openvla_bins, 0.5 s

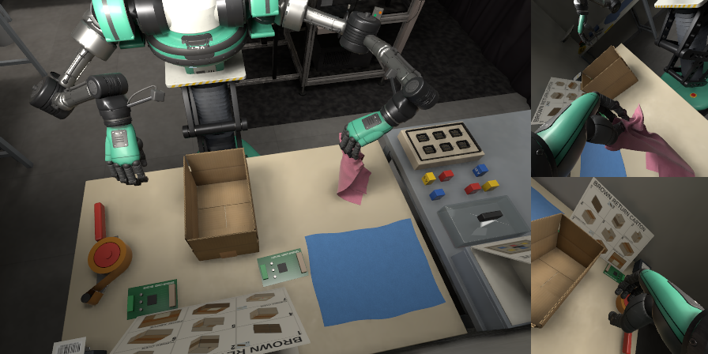R -319 -17 772, -1 51 86, 16 85 -50, 34, tips 15 22 124, 21 71 125, 4 71 125, -12 71 122, -27 74 109. L 243 -85 830, 0 51 86, 98 -15 9, 0, tips 17 -48 121, 29 -56 125, 4 -55 125, -13 -51 122, -28 -53 109. Base. Camera 1711, 0 -51 -86

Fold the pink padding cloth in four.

128 128 128 128 128 128 89 128 128 128 128 128 128 128 128 128 128 128 128 128 128 128 154 107 103 128 128 128 0 128 128 128 128 128 128 128 128 128 128 128 128 128 128 128 128 128 128
